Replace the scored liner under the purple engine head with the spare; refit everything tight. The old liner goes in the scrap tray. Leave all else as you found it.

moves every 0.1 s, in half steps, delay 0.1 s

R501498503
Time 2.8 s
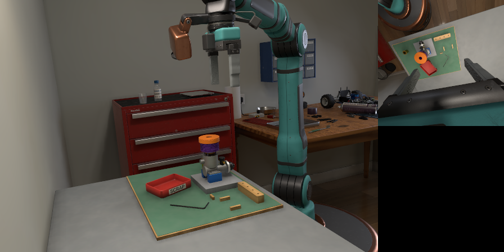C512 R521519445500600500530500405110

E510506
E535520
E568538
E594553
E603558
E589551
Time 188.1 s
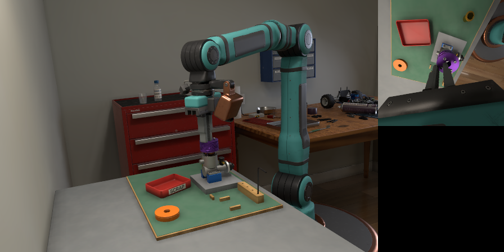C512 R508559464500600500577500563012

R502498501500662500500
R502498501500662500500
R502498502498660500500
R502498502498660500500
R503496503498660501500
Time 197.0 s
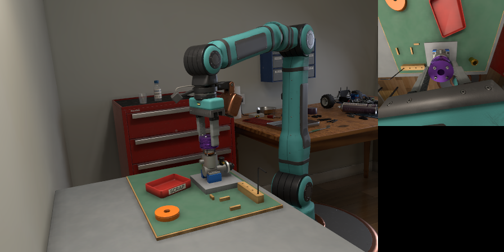C512 R510562468500600500448500586053

hold
hold
R501474503
R501450503
R500422500
R497410493499502502500
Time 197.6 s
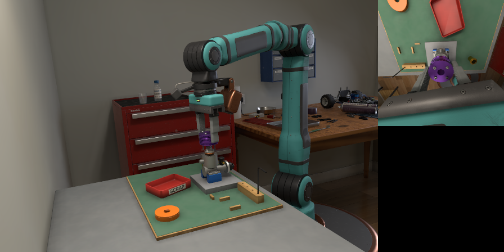C512 R510557468500600500448500586053

R480438467499510502500
R463480441500520500500
R450540422500524500500
R448586416500526500500
R452614422500524500500
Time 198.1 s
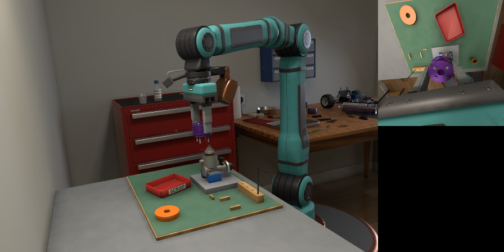C512 R505553460500600500456500590053

R456626429499524502500
R460626435499522502500
R464620443499518502500
R475598462498512499500
R486576479498508499500
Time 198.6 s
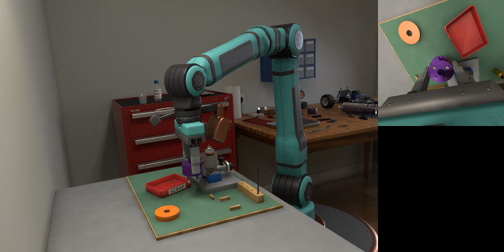C512 R496578446500600501470499596053

R494558492
R499552498
R499548498
R500542500
R500530500
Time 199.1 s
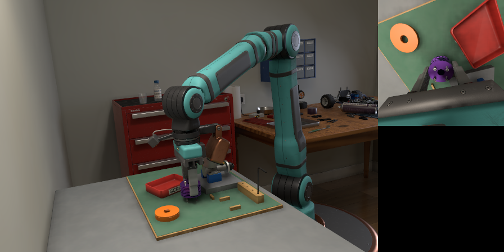C512 R495589444500600500472500596053

hold
hold
R501498502
hold
hold
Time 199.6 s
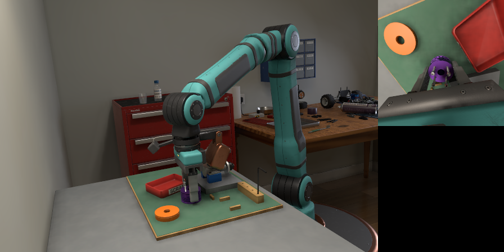C512 R495591444500600500472500596053

R501498502500500500517
hold
hold
hold
R501484502
R501462502
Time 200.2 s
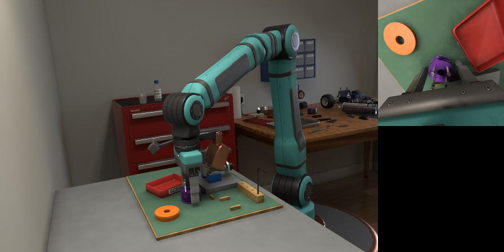C512 R495591444500600500472500596070

R501434502
R501410502
R503396505
R504390507
R517394526
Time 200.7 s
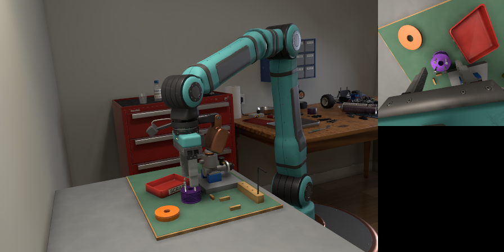C512 R495576444500600500472500596070

R536402556
R555416589499500502470
R571432614
R573454615
R564480602
